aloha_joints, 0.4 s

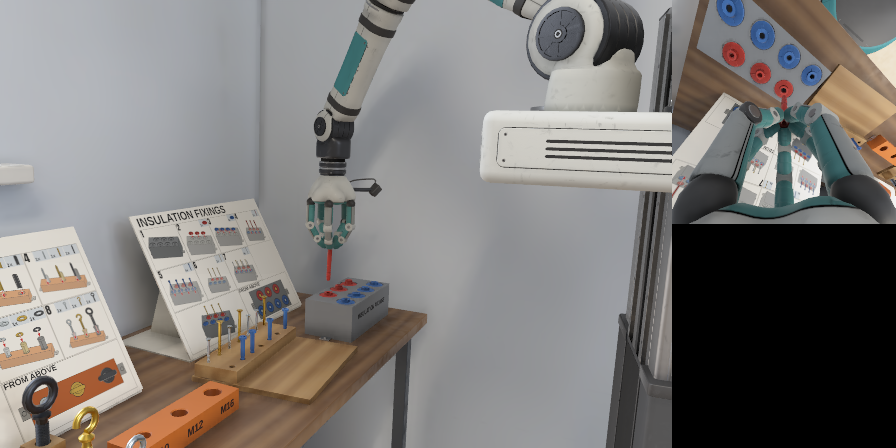R joints 32 50 97 0 33 -99, 527 -291 199, 0 0 -100, 39 92 0, 11, tips 0 -13 146, 12 -4 146, 8 11 145, -7 11 145, -13 -4 145. Torso joints 864. Base. Camera 99 858 432, 34 -93 -15, -94 -35 3
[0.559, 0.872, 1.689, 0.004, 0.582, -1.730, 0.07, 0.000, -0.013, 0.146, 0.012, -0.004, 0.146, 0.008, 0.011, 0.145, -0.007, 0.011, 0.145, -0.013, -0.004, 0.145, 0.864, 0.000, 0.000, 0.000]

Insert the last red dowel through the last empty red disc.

[0.562, 0.938, 1.666, 0.004, 0.537, -1.732, 0.00, 0.000, -0.006, 0.142, 0.002, 0.000, 0.139, 0.002, 0.003, 0.140, -0.002, 0.003, 0.140, -0.002, 0.000, 0.139, 0.864, 0.000, 0.000, 0.001]
